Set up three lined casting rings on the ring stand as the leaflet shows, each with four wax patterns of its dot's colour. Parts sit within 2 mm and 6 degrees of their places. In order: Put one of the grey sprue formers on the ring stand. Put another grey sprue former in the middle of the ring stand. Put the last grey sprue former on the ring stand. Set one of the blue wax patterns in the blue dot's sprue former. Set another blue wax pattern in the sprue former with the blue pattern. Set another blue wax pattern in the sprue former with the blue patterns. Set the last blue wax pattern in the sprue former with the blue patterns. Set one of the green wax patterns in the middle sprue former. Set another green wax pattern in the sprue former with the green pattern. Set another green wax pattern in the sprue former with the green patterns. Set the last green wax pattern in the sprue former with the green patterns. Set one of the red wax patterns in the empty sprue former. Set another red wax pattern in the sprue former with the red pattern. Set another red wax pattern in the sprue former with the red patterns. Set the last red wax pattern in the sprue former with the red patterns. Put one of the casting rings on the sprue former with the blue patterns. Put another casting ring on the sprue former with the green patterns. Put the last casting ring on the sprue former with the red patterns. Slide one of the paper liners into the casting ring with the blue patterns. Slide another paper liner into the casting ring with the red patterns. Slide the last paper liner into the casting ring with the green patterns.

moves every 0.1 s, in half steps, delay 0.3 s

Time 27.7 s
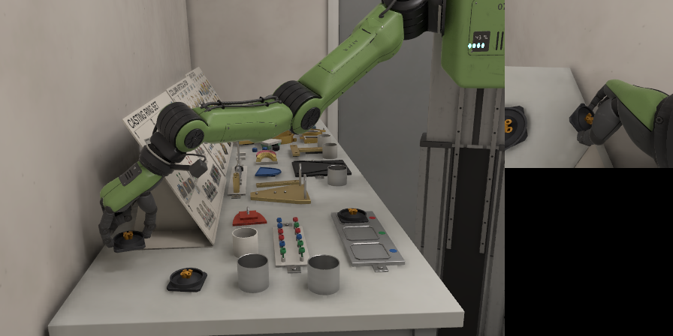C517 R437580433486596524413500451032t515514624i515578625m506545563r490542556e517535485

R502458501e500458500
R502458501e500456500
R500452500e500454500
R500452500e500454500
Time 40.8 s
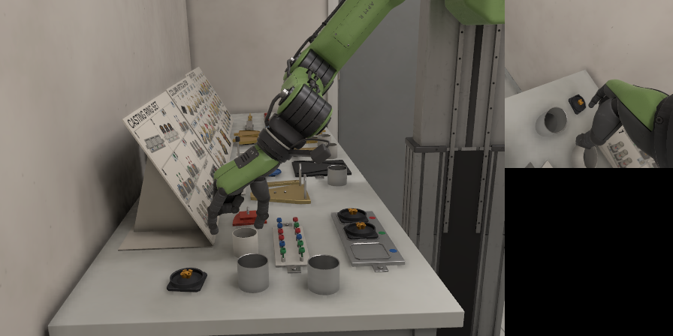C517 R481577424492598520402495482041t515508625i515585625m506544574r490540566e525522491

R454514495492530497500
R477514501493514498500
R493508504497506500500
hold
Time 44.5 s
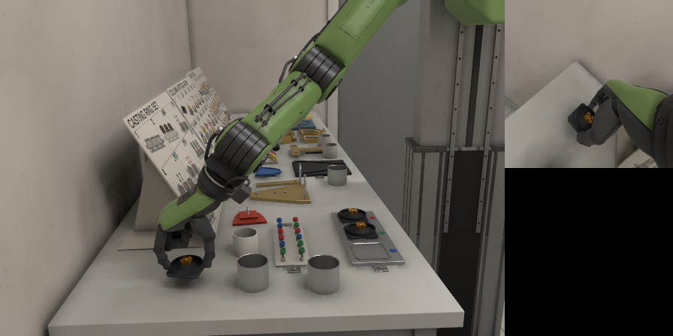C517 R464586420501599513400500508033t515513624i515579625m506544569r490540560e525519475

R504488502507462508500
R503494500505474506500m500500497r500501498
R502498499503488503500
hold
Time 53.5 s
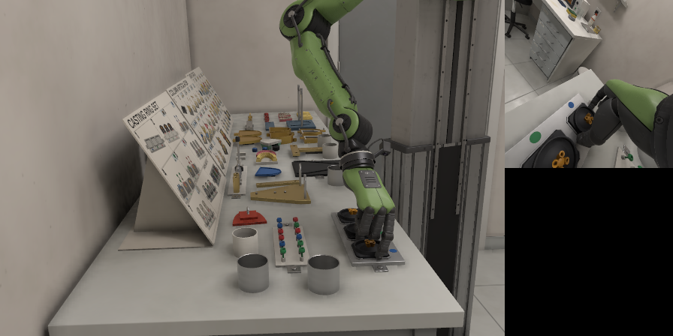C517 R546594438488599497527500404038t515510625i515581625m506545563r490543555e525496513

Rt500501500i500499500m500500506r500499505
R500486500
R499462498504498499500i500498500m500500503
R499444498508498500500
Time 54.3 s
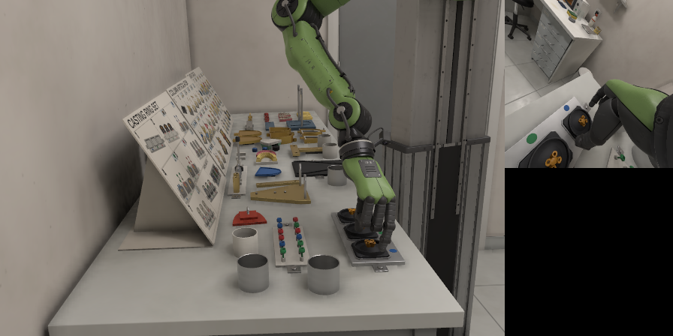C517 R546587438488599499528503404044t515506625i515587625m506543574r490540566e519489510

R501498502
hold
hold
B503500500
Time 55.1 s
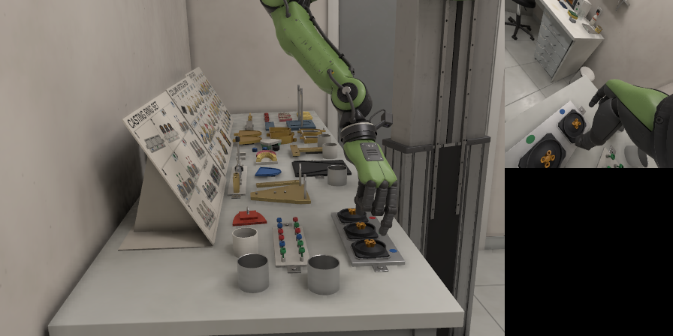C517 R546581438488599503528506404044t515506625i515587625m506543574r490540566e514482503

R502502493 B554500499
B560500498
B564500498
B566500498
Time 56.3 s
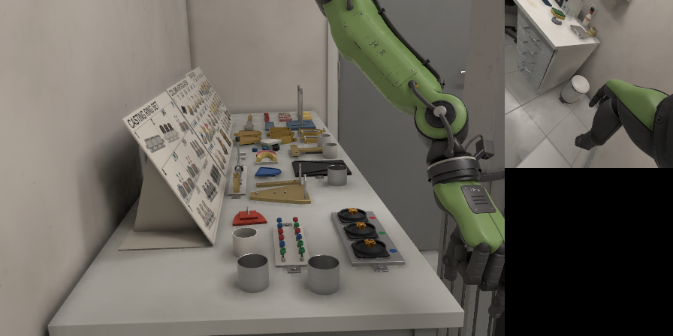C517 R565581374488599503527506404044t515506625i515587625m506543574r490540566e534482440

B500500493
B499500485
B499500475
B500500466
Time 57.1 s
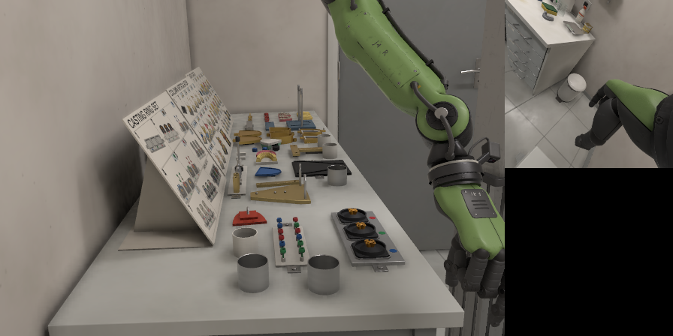C517 R561581375489599504520506402044t515506625i515587625m506543574r490540566e535482444

B500500432
B500500427
B500500423
B500500420
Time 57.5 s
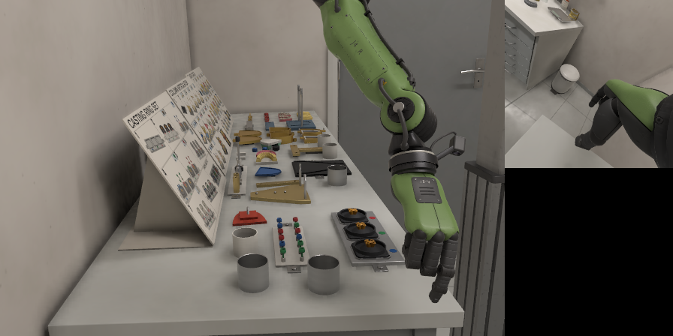C517 R548581393490599506501506400044t515506625i515587625m506543574r490540566e536482468

B500500417
B500500416
B500500416
B500500416
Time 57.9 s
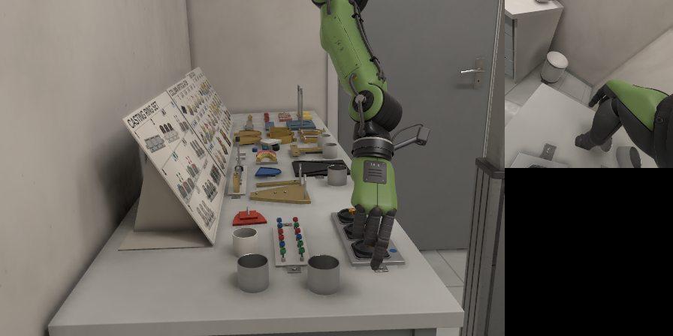C517 R538581417491599508478506403044t515506625i515587625m506543574r490540566e543482493

B500500418
B500500421
B500500425
B500500430
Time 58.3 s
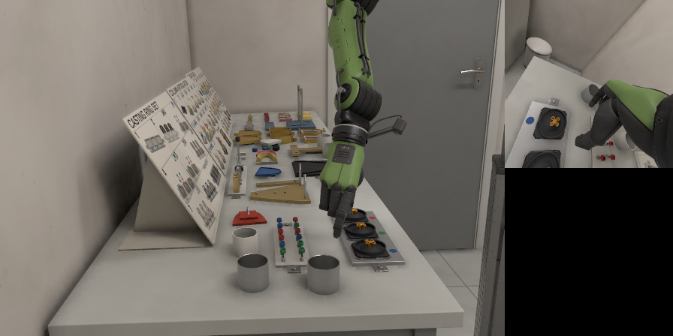C517 R533581445494599510455506411044t515506625i515587625m506543574r490540566e556482518

B500500435
B500500442
B500500448
B500500456
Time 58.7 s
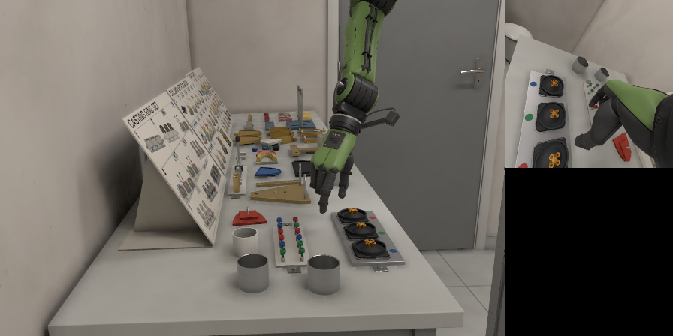C517 R534581470496599511436506423044t515506625i515587625m506543574r490540566e572482535

B500500463
B500500472
B500500481
B500500490
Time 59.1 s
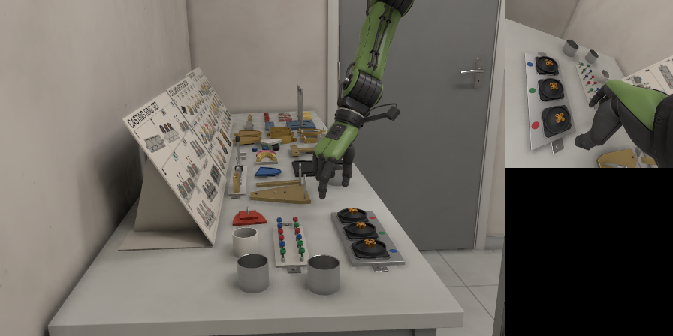C517 R538581486498599512426506433044t515506625i515587625m506543574r490540566e585482544

R500498498
hold
hold
R500500500
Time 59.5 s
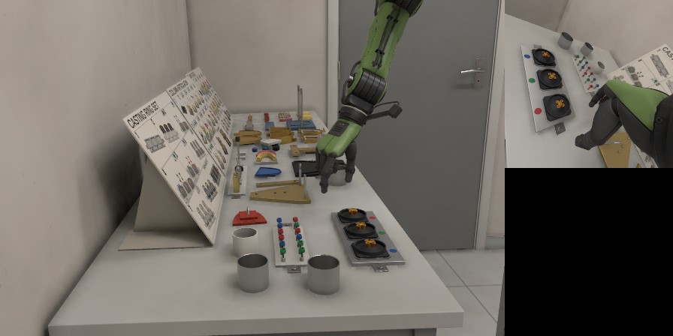C517 R540581491498599512423506437044t515506625i515587625m506543574r490540566e588482547

hold
hold
R483498486498512502500t500507500i500492500
R462496474497526506500t500511500i500488500
R440496460495542508500i500488500
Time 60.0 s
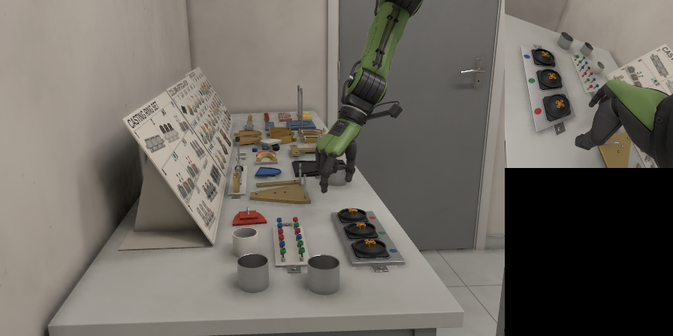C517 R540581491498599512423506437044t515506625i515587625m506543574r490540566e588482547

R425496450493552507500t500510500i500488500
R417496444491558505500t500509500i500488500
R415496443490558503500t500509500i500489500
R415494445490554501500t500510500i500494500
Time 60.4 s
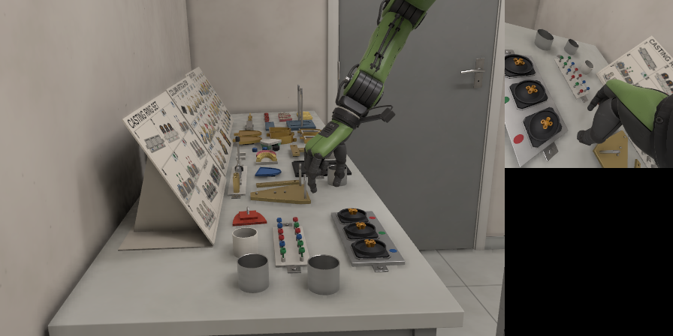C517 R528580483497600509408500461026t515517625i515574626m506543574r490540566e590494540

R423494450490550499500t500501499i500497499
R439494462492538497500t500506498i501492498m500500499r500501499
R458494476494526497500t500501500i500499500m500500501r500500501
R479494490t500505499i500496499m500500499r500501500
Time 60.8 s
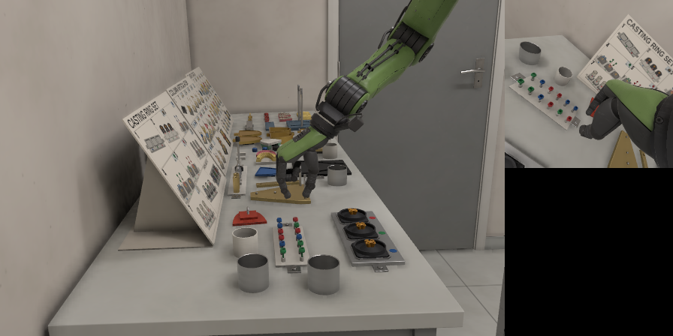C517 R511580471499600502400499501011t515528625i515564625m506543574r490540566e587511522

R492496499500504500500t501508499i501495499m500500497r500500497
Rt500501501i500502501m500500501r500500501
R500500502t500500501i500501500m500500501r500500501
Rt499497501i499505501m500500502r500500502
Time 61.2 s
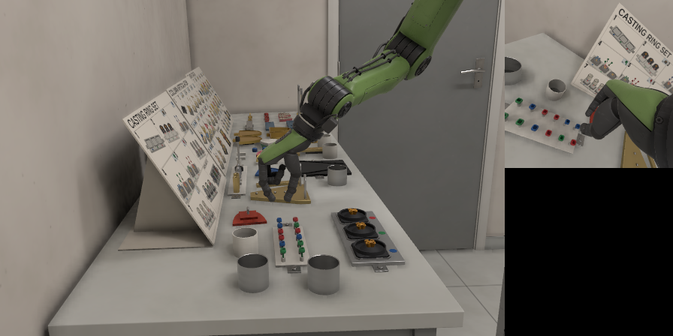C517 R506579468500600500401500513004t515532623i516559624m506543573r490541565e583515515

hold
hold
R500500502
hold
R500500500
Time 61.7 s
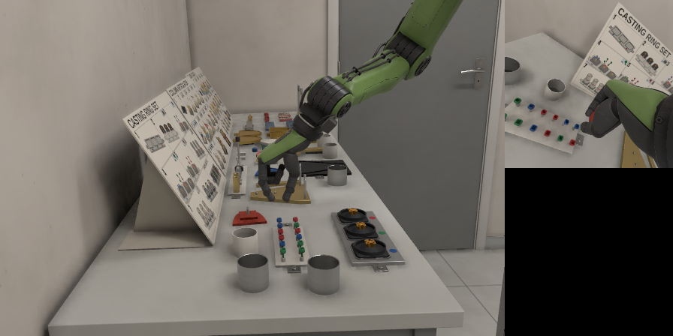C517 R506579468500600500401500513006t515531624i516562625m506543574r490540566e583515515

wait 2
R500510482498492500500
R501522468498482500500
R501538468500478500500
R501548474500478500500
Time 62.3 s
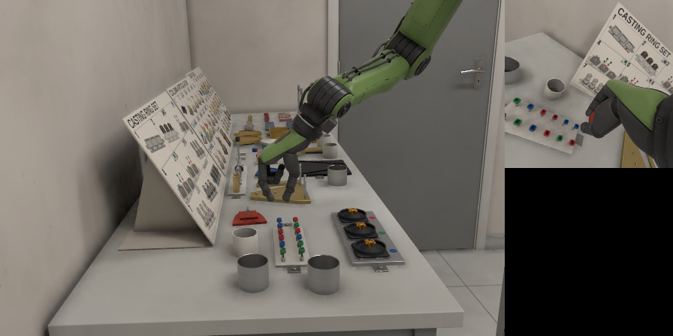C517 R506580468500600500401500512007t515531624i516562625m506543574r490540566e584515514

R499546486500484500500
R500534496500490500500
R502518500
R500506500500498500500
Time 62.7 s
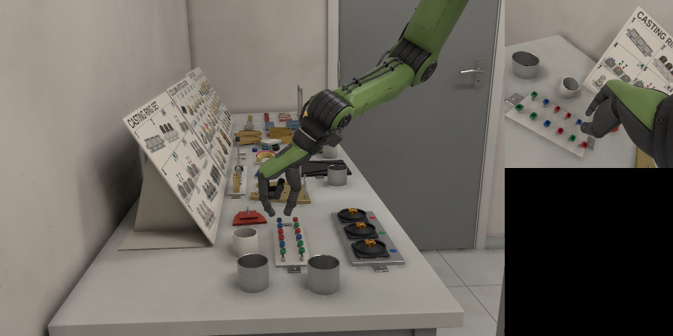C517 R506588462500600500400500497007t515531624i516562625m506543574r490540566e585519508

R500500500
hold
Rt500504500i500497500
Rt500505500i500496500
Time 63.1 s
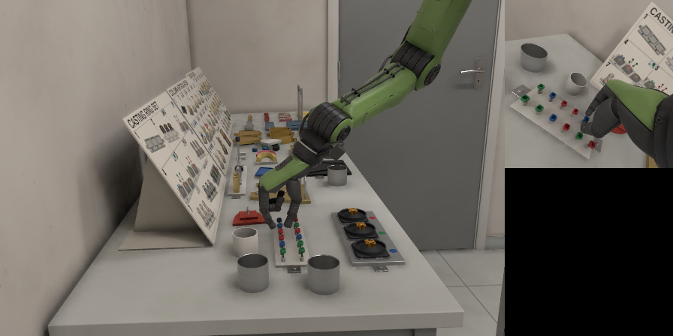C517 R506592462500600500400500494007t515531624i516562625m506543574r490540566e586520507

hold
Rt500504500i500496500
Rt500504500i500496500
Rt500501500i500499500
Rt501505498i501495498m500500499r500500499
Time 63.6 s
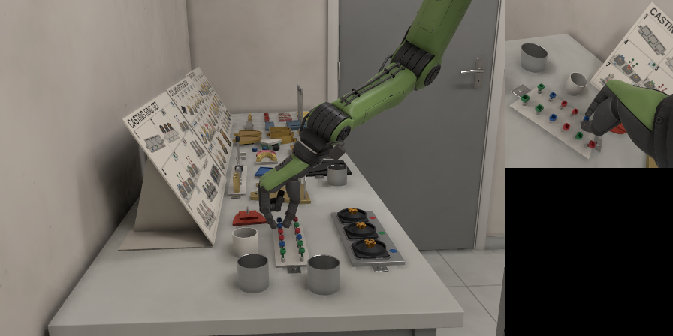C517 R506592462500600500400500494001t515535624i516559625m506543574r490540566e586520507

Rt501506498i501494498m500500497r500500497
R500496500t501508498i501493498
R502476500500504500500m500500497r500500497
R508454497498508500500m500500497r500500497
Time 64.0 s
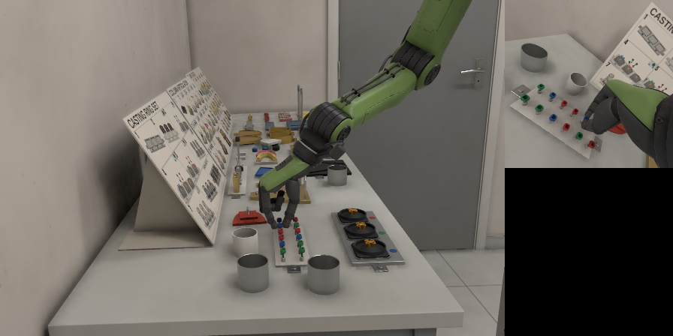C517 R506592462500600500400500494000t515536624i516557625m506544574r490540565e586520507

R534446483494508497500m500500497
R561450468490508495500i501493498m500500497r500500497
R580462460487510491500
R589474455485510486500t500506498m500500497r500501498
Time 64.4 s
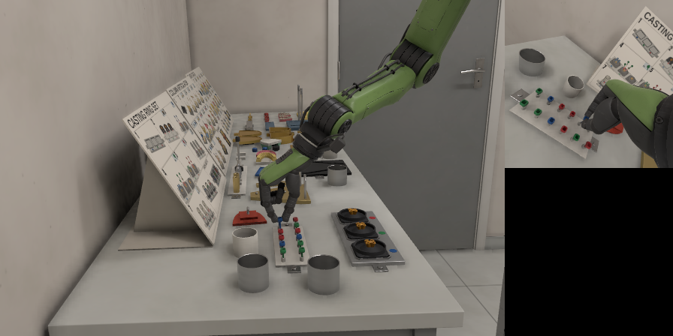C517 R507585461500600499400500498000t515537624i516558626m506544570r490541561e587518511

R593486451483512484500
R591498451484514480500
R583516454486516479500
R568530459488514481500
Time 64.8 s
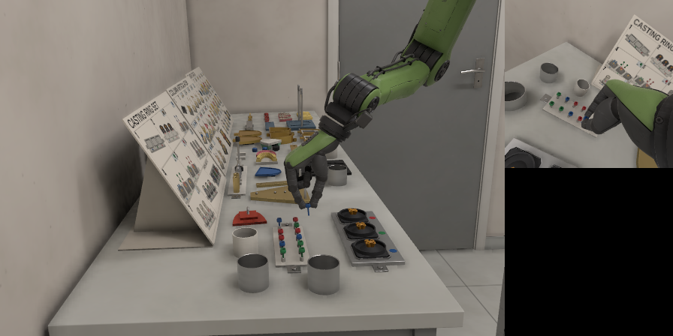C517 R524577452507599489400507504000t515537625i516557626m507544567r490541559e597520512

R545538470491504487500
R524536482494496495500
R509524493
hold
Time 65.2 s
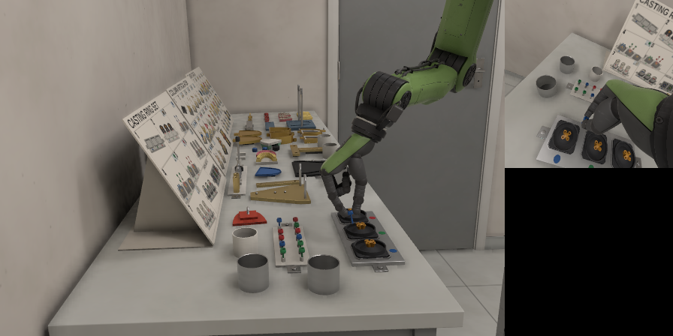C517 R541581443519596478403522513000t515537624i516557626m507544566r490542558e608523505

hold
hold
hold
R500500498
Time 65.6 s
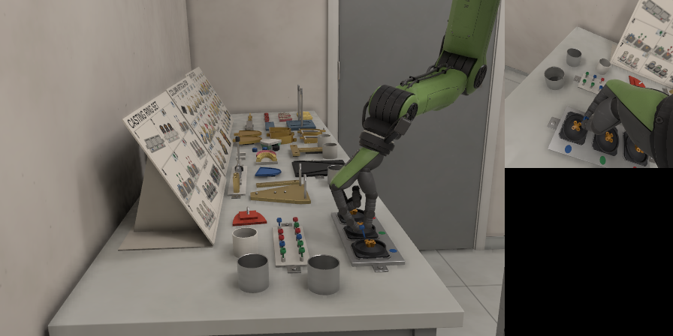C517 R542585442520595477403523510000t515537624i516557626m507544566r490542558e609524503

R500498498
hold
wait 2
R502504498500498502500
R504506498498496502500
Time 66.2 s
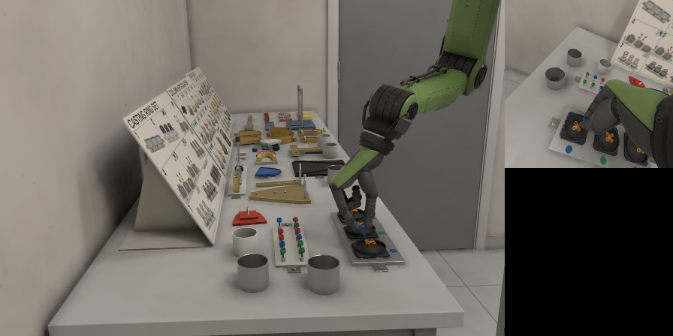C517 R542585442520595477403523510000t515537624i516557626m507544566r490542558e609524503

R504506498
R502506498500498500500t502507498r500501499
R502506498500498500500
R502506498
hold
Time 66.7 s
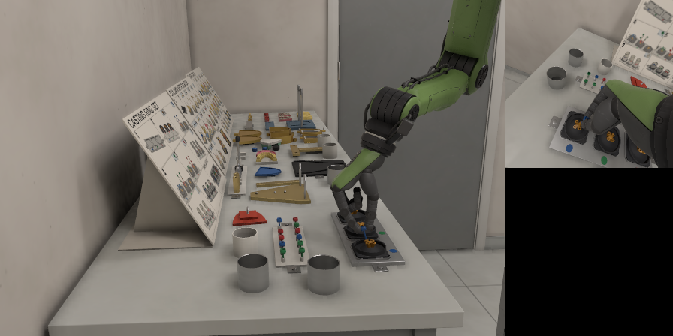C517 R543586441520595476403522508000t515537624i516557626m507544566r490542558e610524503

hold
hold
R500502498500498502500
R500504498
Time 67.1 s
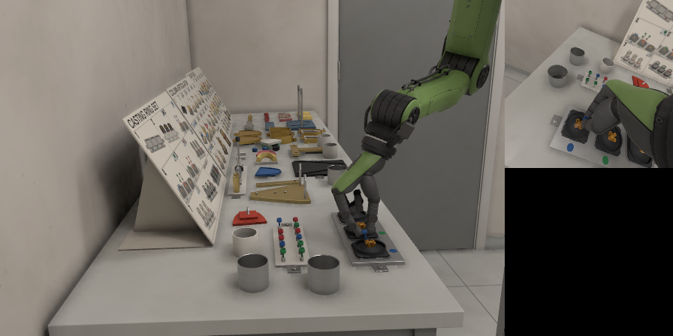C517 R543587441520595476403522508000t516537624i516557626m507544566r490542558e610524503

R502506498
R502504498500500500500
hold
hold
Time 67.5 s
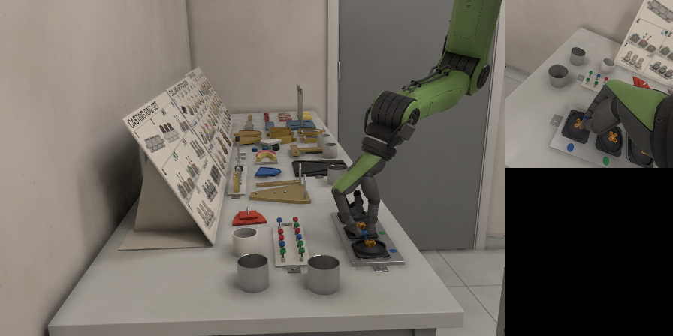C517 R543588441520595476403522506000t516537624i516557626m507544566r490542558e610524503

hold
Rt500505498i501495498
Rt500502500i500498500
Rt500499500i500501500
Rt500498500i499502500
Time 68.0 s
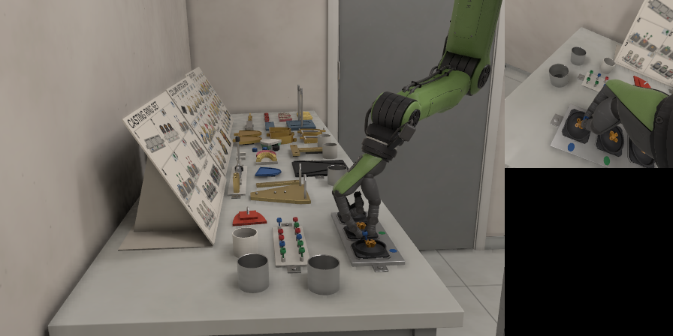C517 R544588441520595476403522506000t516537624i516557626m507544566r490542558e611524503

Rt500497500i499503500
Rt500496500i499505500
Rm500500501r500500501
Rm500500504r500499504
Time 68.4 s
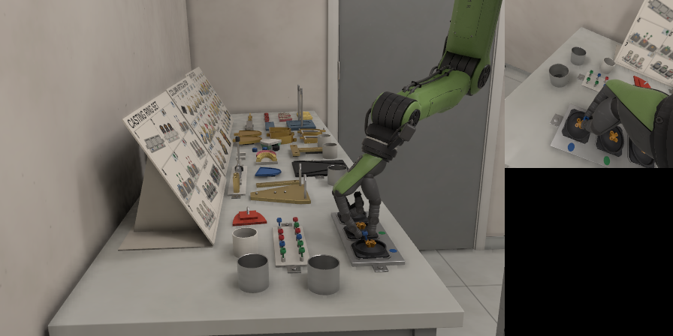C517 R544588441520595476403522506002t515534625i516559626m507544566r490542558e611524503

Ri500501500m500500505r500499505
Rm500500505r500499505
R498496502m500500505r500499505
R491476505502502502500
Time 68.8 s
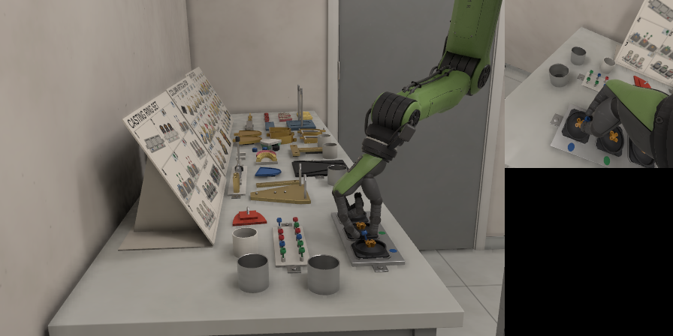C517 R544588441520595476403522506007t515531625i515563626m507544568r490542560e611524503

R481458512504502504500
R454456518505496513500
R426466521506488523500
R404484519508484525500
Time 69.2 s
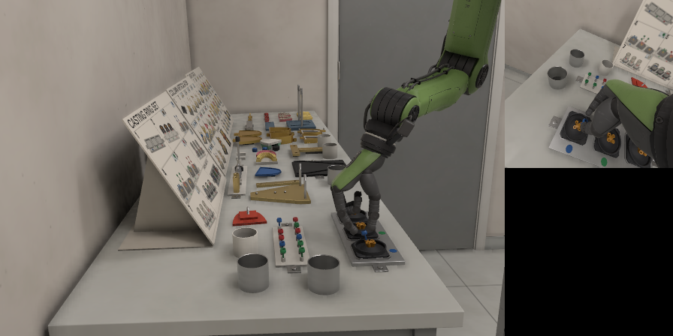C517 R541583442518596477402520508007t515531625i515563626m507544574r490541566e609523505

R400506516508486521500
R414532514509488515500
R437552512507490511500
R465552507503492506500
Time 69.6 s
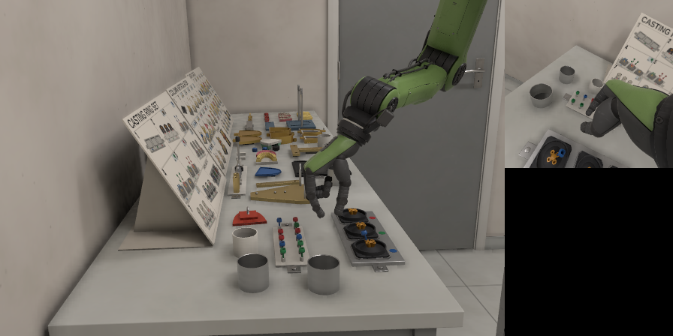C517 R523580446505598483400504499007t515531625i515563626m507544574r490541566e597521508

R488542503500496502500
R500524504500498500500
hold
hold
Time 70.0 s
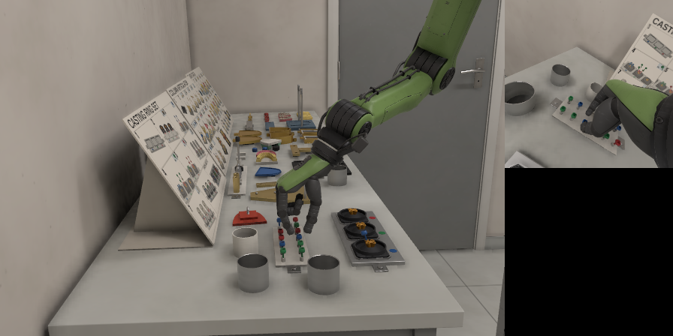C517 R514590447501599486400500493007t515531625i515563626m507544574r490541566e592523503

hold
Rt500505500i501494500
Rt500506500
Ri501493500
Rt500505500i501493500
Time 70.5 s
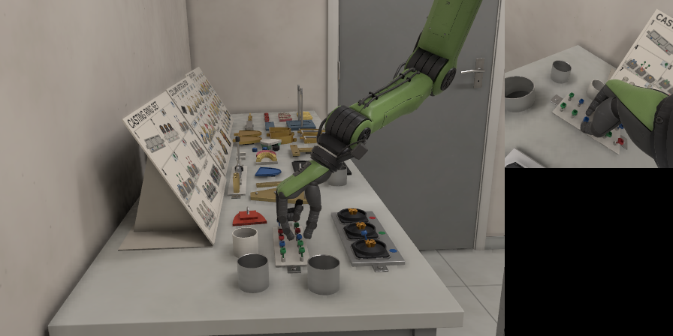C517 R514591448501599486400500492007t515531625i515563626m507544574r490541566e592523503

Rt500503499i500496499
Rt501507497i501492496m500500498r500500498
R500496500i501492496m500500497r500500497
R502476498502500500500t501508497
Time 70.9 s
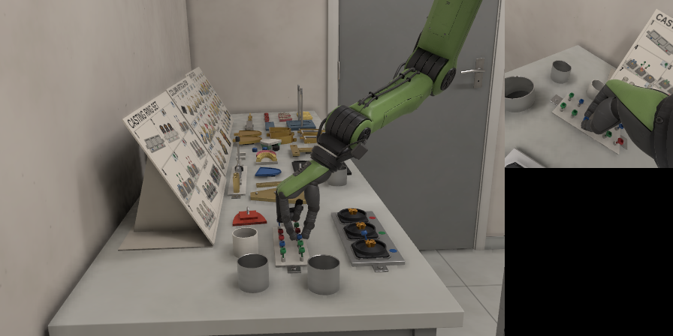C517 R514591448501599486400500492000t515536625i516558627m507544574r490541566e592523503

R509452493506498501500t500507498i501494498m500500497r500500497
R534442477511490495500m500500497r500500497
R562446460515482489500
R582460448516478483500t501506498m500500497r500501497
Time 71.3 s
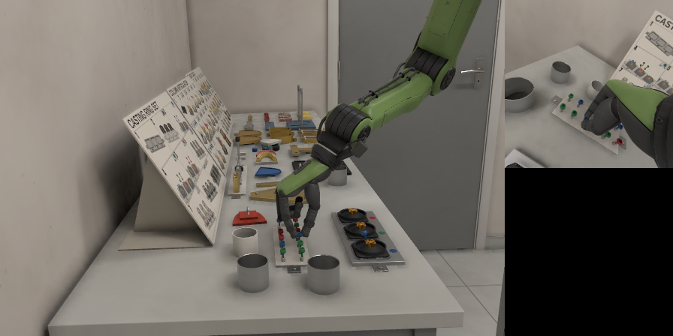C517 R514589448501599487400500492000t515536624i516556626m507544571r490541563e592523504

R588478442516476479500
R585504450515476475500
R576524463515478473500m500500498r500501499
R552536481510484481500
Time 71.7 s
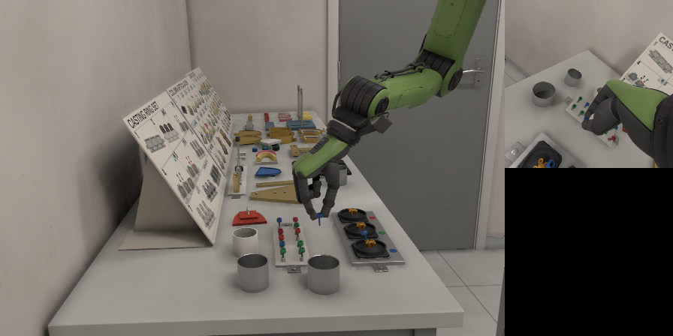C517 R528578440510599498403510480000t515537624i516557626m507544568r490541559e599526498

R526538497505492490500
R510526503
hold
hold
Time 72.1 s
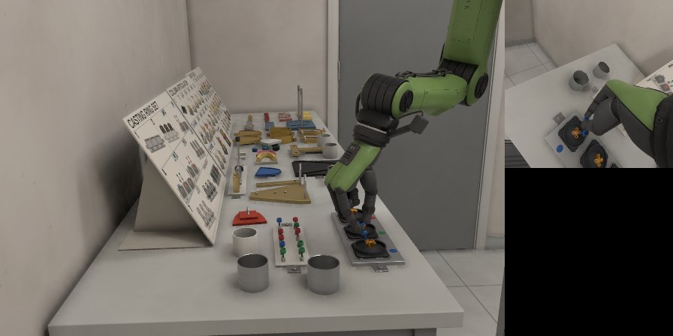C517 R542583434524597509409526468000t515536624i516557626m507544565r490542558e605528490

hold
R502502500
R504504500500498500500
R504506500
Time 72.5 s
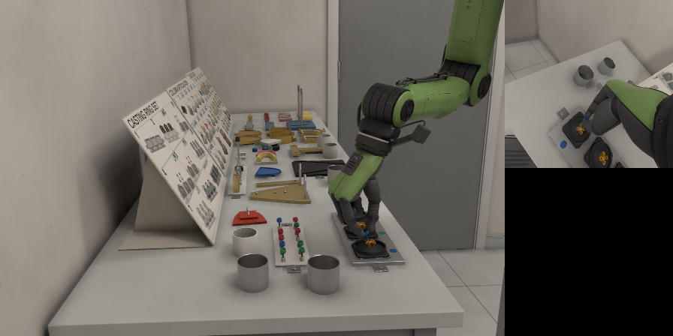C517 R542585435525596510409527468000t515536624i516557626m507544565r490542558e605528490

R502506500
R502506502
R502506502
hold
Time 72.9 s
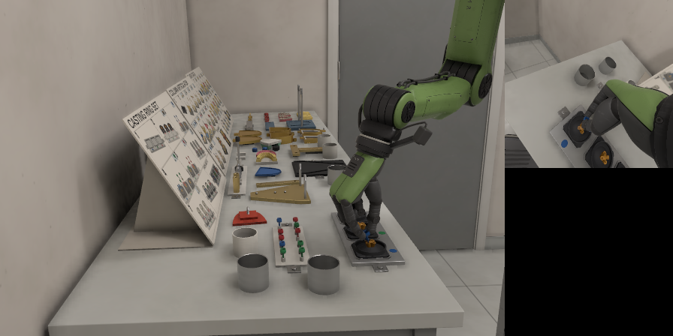C517 R543586435525596510409527467000t515536624i516557626m507544565r490542558e606528490

hold
hold
R502502500
R502506500
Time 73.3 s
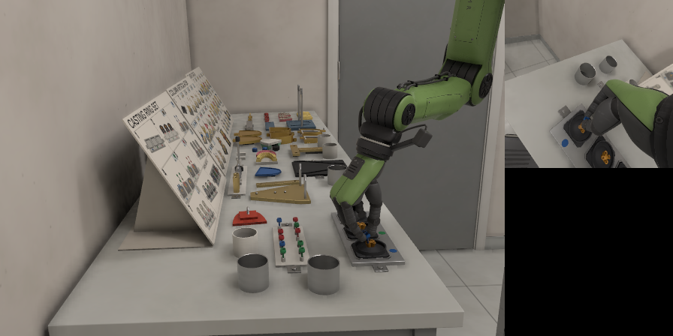C517 R543587435525596510409527467000t515536624i516557626m507544565r490542558e606528490

hold
R500504502
hold
hold
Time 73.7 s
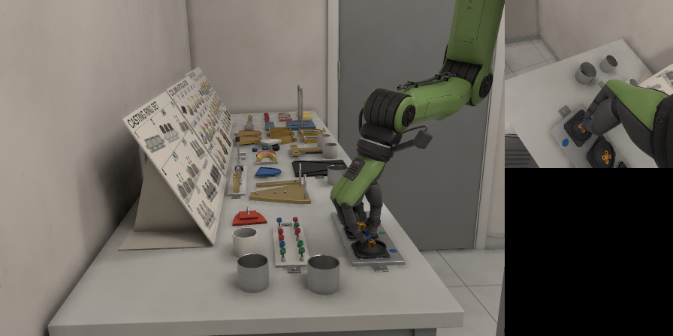C517 R543587436525596510409527467000t515536624i516557626m507544565r490542558e606528490

hold
Rt501503500i501496499
Rt499500500i500499500
Rt500499500i500502500
Rt500497500i499503500
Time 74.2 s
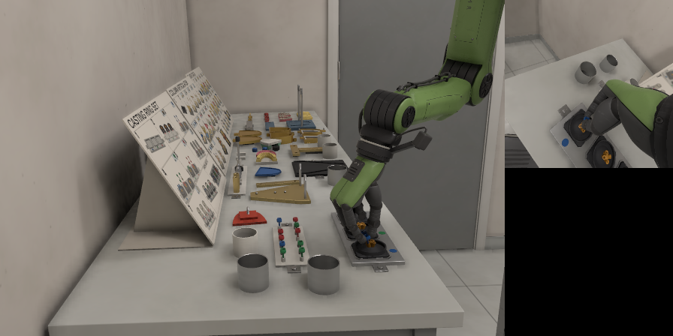C517 R543588436525596510409527467000t515536624i516557626m507544565r490542558e606528491

Rt500496500i499504500
Ri499504500
Ri499504500m500499503r500499503
Ri500502499m500500505r500499505
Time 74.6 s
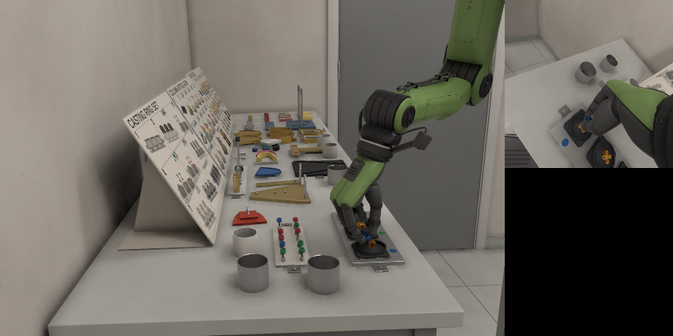C517 R543588436525596510409527467002t515534624i516559626m507544565r490542558e606528491

Rt501500500r500498506
Rm499500502r500499505
R498488496498500502500m499500502
R491468491498504504500m499500502
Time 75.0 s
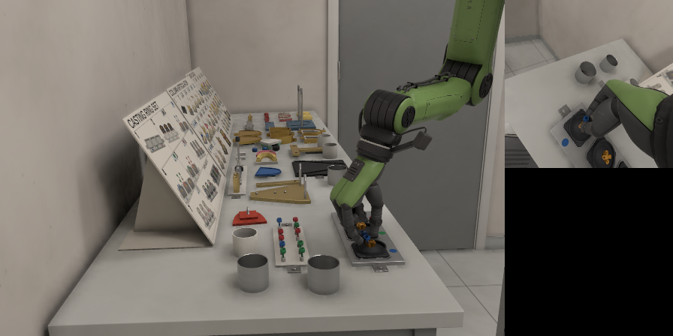C517 R543588436525596510409527467007t514531624i515563626m507543569r490541562e606528491

R470458495495508508500m500500502r500500501
R440460502492514515500m500500502
R417470510488518521500m500500502
R406486517488522521500m500500502
